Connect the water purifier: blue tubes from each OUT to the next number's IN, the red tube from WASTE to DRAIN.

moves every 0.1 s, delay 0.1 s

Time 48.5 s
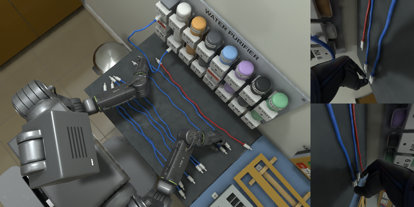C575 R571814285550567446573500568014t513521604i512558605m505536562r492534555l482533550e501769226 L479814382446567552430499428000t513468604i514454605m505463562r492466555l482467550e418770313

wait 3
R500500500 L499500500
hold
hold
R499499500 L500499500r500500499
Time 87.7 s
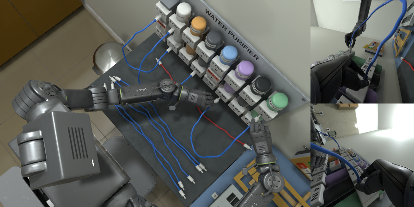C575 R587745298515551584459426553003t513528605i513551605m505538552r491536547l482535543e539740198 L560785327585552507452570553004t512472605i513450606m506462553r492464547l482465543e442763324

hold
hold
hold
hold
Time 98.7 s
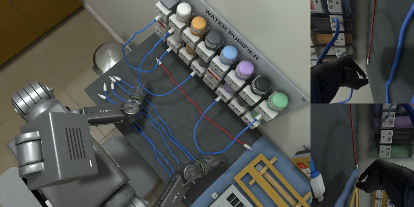C575 R577811270569566469553484583000t513531605i514547606m506536563r492534555l482533550e493767204 L488811364469565569419520445000t513468604i514453605m506463563r491466556l482467550e409771310

R548505537492501506500 L540504544493498510500
R543503533493501505500 L536503539493498509500
R536502528495501504500 L530502533494498507500
R530501524496501503500 L525502528495499506500
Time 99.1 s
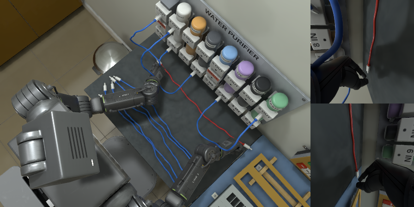C575 R593813282564566461555496583000t513531605i514547606m506536563r492534555l482533550e509767221 L501813379459566563419506441000t513468604i514453605m506463563r491466556l482467550e429768318

R522501518497500502500 L519501521496499504500
R516500513498500502500 L513501515497499503500l501500499
R508499507499500501500 L507500508
hold
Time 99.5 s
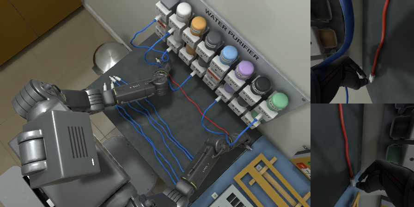C575 R600814287562567459556500583000t513531605i514547606m506536563r492534555l482533550e514765228 L506814385456567560420500440000t513468604i514453605m506463563r491466556l482467550e437765322

hold
L499499500
hold
hold
Ll500501500
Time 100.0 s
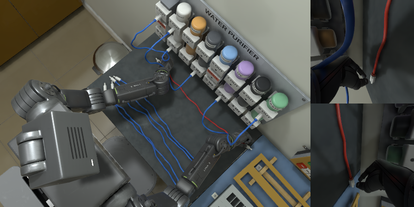C575 R600813287562567459556500583000t513531605i514547606m506536563r492534555l482533550e515764229 L507814385456567560420500440000t513468604i514453605m506463563r491466556l482467550e438765323

R500500499
R501501500 Ll500500501
hold
hold
hold
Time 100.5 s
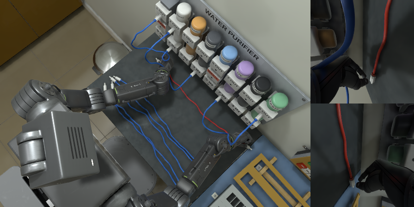C575 R601814287562567459556500583000t513531605i514547606m506536563r492534555l482533550e515764230 L507813385456567560420500440000t513468604i514453605m506463563r491466556l482467551e438765323

hold
Rt500495500i499505500 L499500500t500506500i499494500
R499500499t500490500i499510500 L499501500t500511500i499488500
R499502499t500490500i499510500 L499503500l501500499
R499504499 L500504500i499493500
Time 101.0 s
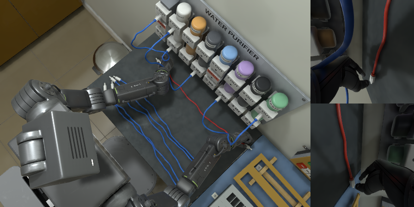C575 R601814287562567459556500583006t513526605i513553606m506536563r492534555l482533550e515764230 L507814385456567560420500440008t513475604i513446605m506463563r491466556l482467551e438765323

R498506500 L500506500
R498508500 L499508500499499501500
R499508500 L499509499
R499508500 L500509499
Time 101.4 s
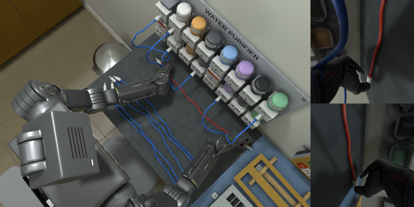C575 R601817287562567459556500583013t513521605i513558606m506536563r492534555l482533550e515764231 L507817385455567559420500440014t513479604i512442605m506463563r491466556l483467550e439764323

R499507500 L500508499
R499506500 L500507500
hold
hold
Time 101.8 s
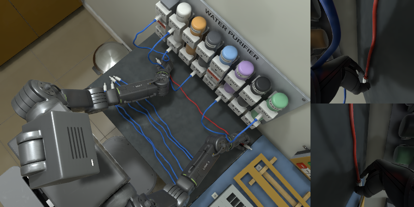C575 R601819287562567459556500583013t513521605i513558606m506536563r492534555l482533550e515764232 L507819385455567559420500440014t513479604i512442605m506463563r491466556l483467550e441764323

hold
R499499499
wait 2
Ll500500501
Rt500506500i500493500 Lt499495500i500505500
Ll499500500
Rt500506500i501493500 L499499499t500496500i501506500
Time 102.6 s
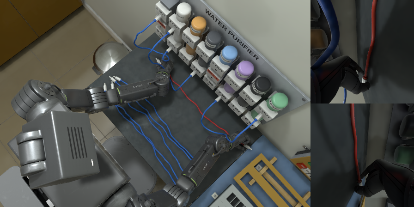C575 R601820287562567459556500583009t513523605i513555606m506536563r492534555l482533550e515764232 L507820385455567559420500440011t512477604i512444606m506463563r491466556l482467551e441763323

Rt500505500i501493500 Lt501496500i501506500
Rt500502499i501496499 Li501506500l501500500
Rt501506498i501492497m500500498r500500499l500500499 Lt500496500
Rt501511496i502488495m500500497r500500497l501500498 Lt500496499i500506498r500500499
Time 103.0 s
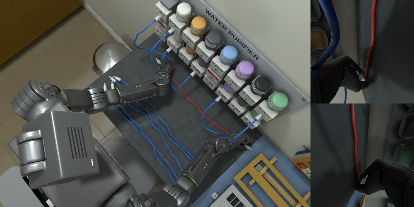C575 R601820287562567459556500583005t512526605i513550606m506536563r492534555l482533550e515764232 L507820385455567559420500440006t513474605i513449606m506463563r491466556l482467550e441763323

Rt502513496i502488495 Lt501490497i502511496m500500498r500500498l500500498
Rt501513496i502488496m500500497l501500498 L499500500t501486496i502515495m500500497r500500497
Rm500500497r500500498l501500498 Ll501500498
Rr500500498 Lm500500497r500500498l501500498
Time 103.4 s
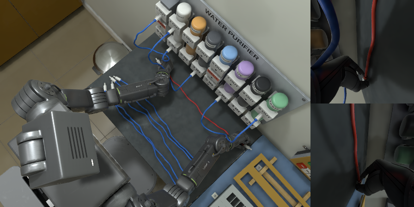C575 R601820287562567459556500583003t513527604i514549606m506537559r492534553l483533548e515764232 L507820385455567559420500440004t512473605i513451606m506463560r491466554l482467549e441763323

Rm500500497r500500498l500500498 Lm500500497r500500498
L499499499r500500498l500500498
Rt502512496m500500497r500500498l500500498
Lm500500497r500500498l500500498
hold
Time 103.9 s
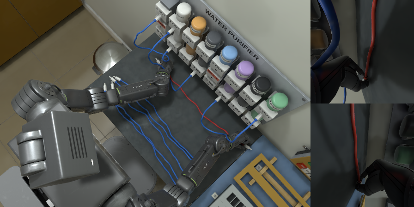C575 R601820287562567459556500583003t513527604i514550606m506537555r492534550l482533545e515764232 L507820385455567559420500440004t512473605i513451606m506463557r492467551l482467546e441764323

Rm500501498r500501498l500501499
Lt502486496m500500498r500499498l500499498
hold
hold
hold
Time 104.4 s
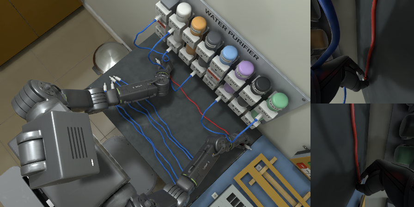C575 R601820287562567459556500583004t513527604i514550606m506538553r492534548l482534544e515764232 L507820385455567559420500440004t512473605i513451606m506463554r492466548l482466543e441764323

R498492499r499501499l500501499 L499493498m500499499r500499499l500499499
R496486496 L496487496
R489482490501500500500 L488483489
R481483483502500499500 L479483481500500500500
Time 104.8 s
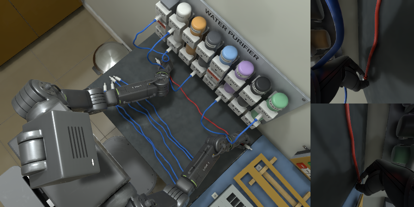C575 R600817286562567459556500583004t513527604i514550606m506538553r491535547l482535543e515765231 L507817384455567559420499440004t512473605i513451606m506462553r492465548l482465543e439764322

R472486476503499498500 L468486470500501500500
R466490469504499497500e475505456 L460489463501501499500r500499499e452513479
R462493465505500496500e470503454 L455492457501501499500e447511477
R460495463505500496500 L452494455501501499500
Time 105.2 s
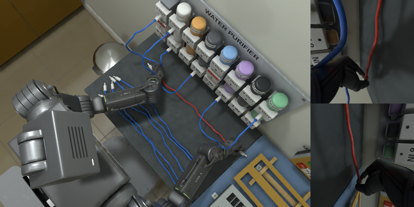C575 R589812276564567463555494584004t513527604i514550606m506538553r491535547l482535543e505767214 L493812372457567560419501441004t513473605i513451606m506462553r492464547l482465542e421770314

R459496463505500496500 L451495454501501499500
R459496462505500496500 L451496454501502500500
R458495461506499496500 L451496454501502500500
R457492460507498496500 L452495454501502500500
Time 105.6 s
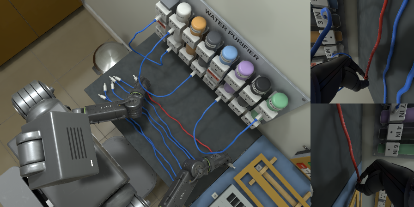C575 R574811263568566468554486583004t513527604i514550606m506538553r491535547l482535543e491766198 L476810356459567562418502443004t513473605i513451606m506462553r492464547l482465542e401770305

R456483460508496495500 L459494459500504501500
R455474463510493494500 L468492468498506503500e464488476
R457463472511488494500 L481491486497509505500e476491487
R458458484511484495500 L490491504496511505500e484493495
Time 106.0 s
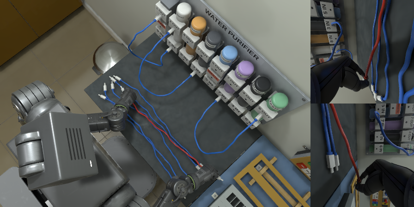C575 R559802251574565482545472585004t513527604i514550606m506538553r491535547l482535543e474756182 L464808344462567563414499449004t513473605i513451606m506462553r492464547l482465542e387766297

R454464500508483497500e472466467 L487493520495512502500e478491506
R447474514504482500500e476473478 L477495530495512499500
R443483524502483501500e481480486 L468495534495511496500
R442487529501482502500e488485489 L464495535495512494500
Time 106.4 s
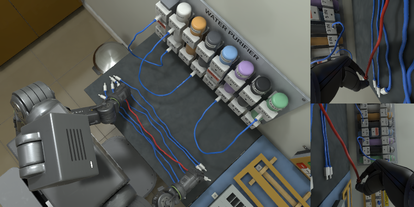C575 R541791254576565502526466590004t513527604i514550606m506538553r491535547l482535543e465746172 L458806352471571564407496463004t513473605i513451606m506462553r492464547l482465542e376761303

R448488532502482503500 L467493534495514491500
R456487534502482504500 L474491532495516489500
R468486534503482504500 L483489528495518488500
R478486533504483504500 L490488525496518487500
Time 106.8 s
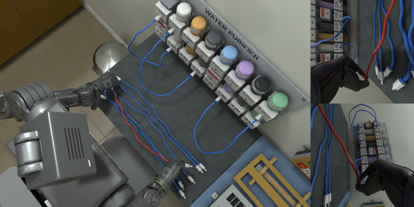C575 R524786266572567520508464593004t513527604i514550606m506538553r491535547l482535543e468743169 L448803364493577563402506481004t513473605i513451606m506462553r492464547l482465542e360747318

R486486531505484504500 L495487521496518487500
R491486530505485504500 L498487518496518487500
R495485530505486503500 L501487517496519487500
R497485530505486503500 L502488516496519487500
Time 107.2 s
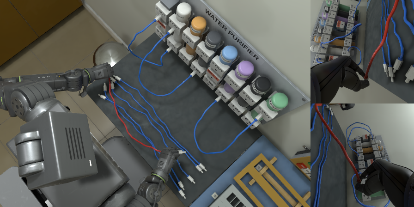C575 R520781278564568536493459591004t513527604i514550606m506538553r491535547l482535543e484746169 L448798371519579558402521503004t513473605i513451606m506462553r492464547l482465542e353735328

R497485529505487503500 L502488516496519487500
R497485529505487503500 L502488516496518487500
R498485529505487503500 L502487516496518486500
R498485528505486504500 L503487516496519486500
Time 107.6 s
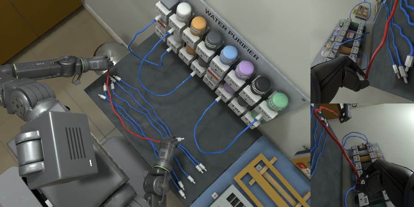C575 R519776288556568548482454587004t513527604i514550606m506538553r491535547l482535543e496748172 L449795376541578548409535520004t513473605i513451606m506462553r492464547l482465542e353730333

R499485528505486504500t503512496i502487495r500501500 L504488517496519486500
R499485529505486503500 L505488517496519487500
R502485531506487503500 L509488517496518487500
R505485534506486503500 L514487519495518487500
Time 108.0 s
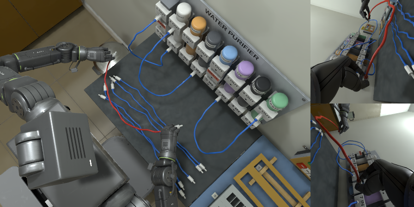C575 R518771299545566560470448580004t514527604i514549606m506538553r491536547l482535543e512749179 L452790381563571532423551538004t513473605i513451606m506462553r492464547l482465542e356730340

R511486538505485504500t501512497 L524486521495518487500
R519488542505485504500 L535485524495517487500
R528492542504486503500 L548486524495514490500
R535495541504488502500 L556487523496510493500
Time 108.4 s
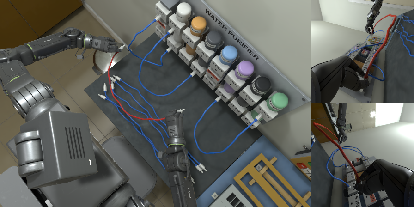C575 R522767313530564571459442570004t514526605i514549605m506538553r491536547l482535543e528747191 L461786389578561513442565549004t513473605i513451606m506462553r492464547l482465542e368736349

R539497539503490502500 L560484520497507495500
R540497537502491502500 L559478517497505496500
R538497534501492501500 L551470512497504497500
R535497531501493500500 L542464507498503498500
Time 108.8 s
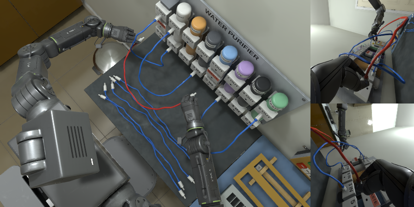C575 R535766328520562576452439563004t514526605i514549605m506538553r491536547l482535543e543740206 L483780396583556502451571551004t513473605i513451606m506462553r492464547l482465542e388742358

R529497526501495500500 L531464503499502498500
R522497520501496500500 L522468500499501498500
R515497514 L514476499
R510498509 L509483498
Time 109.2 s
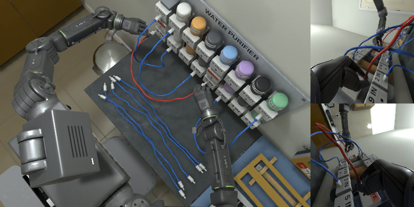C575 R545765337514561578448438559004t514526605i514549605m506538553r491536547l482535543e551733217 L494768397584554499454573550004t513473605i513451606m506462553r492464547l482465542e396741362

R505499504500499500500 L505491499500500499500
Rt500513496i502488496
R500499499
hold
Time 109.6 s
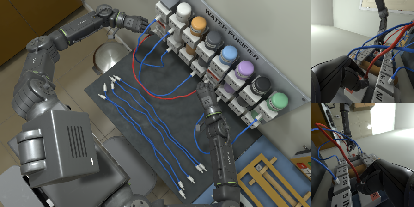C575 R547765339513561578447438558004t514527605i514549606m506538553r491536547l482535543e552731221 L496765397584554498454573550004t513473605i513451606m506462553r492464547l482465542e397740363

hold
hold
hold
R500499498
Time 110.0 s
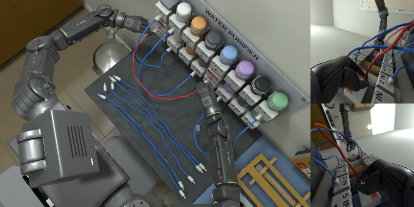C575 R547765339513561578447438558004t513527605i514549606m506538553r491536547l482535543e552731221 L496765397584554499454573550004t513473605i513451606m506462553r492464547l482465542e397740363

hold
hold
hold
R501499500 L501498499501498499500
R504499501 L502498500502496498500
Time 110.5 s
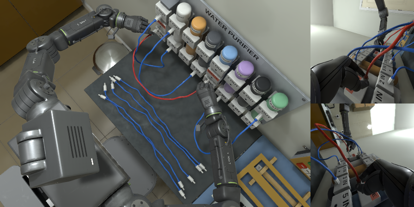C575 R547765339513561578448438558004t513527605i514549606m506538553r491536547l482535543e552731221 L496765397584554499454573550004t513473605i513451606m506462553r492464547l482465542e397740363

R505498502 L503498500503494497500
R505498502500499500500 L503498500503495497500
L502498499502496498500
hold
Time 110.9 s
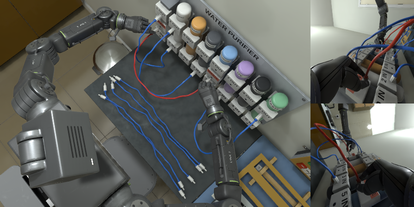C575 R549765340513561578447438558004t513527605i514549606m506538553r491536547l482535543e552730222 L497765398586551505454573550004t513473605i513451606m506462553r492464547l482465542e396741362

hold
hold
Rt503513496 L500499498504500504500
L500498497509500508500
L501497497512501511500
